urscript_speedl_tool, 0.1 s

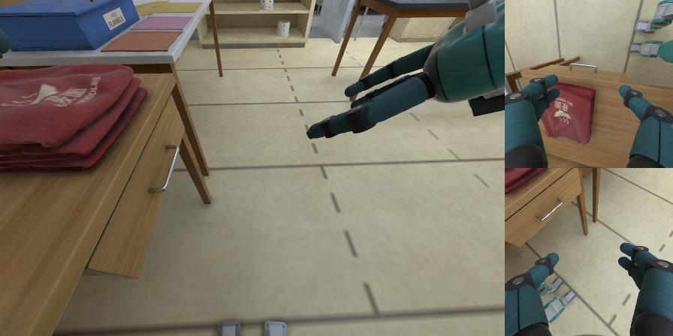R 119 131 198, -49 74 47, 70 1 72, 90, tips 0 -54 146, 12 53 146, -12 53 147. L -156 12 171, -1 98 21, 4 21 -98, 90, tips 0 54 145, 12 -53 147, -12 -53 146. Base. Head 0 52. Camera 1037, 0 79 62, 100 0 0

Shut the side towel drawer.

halt
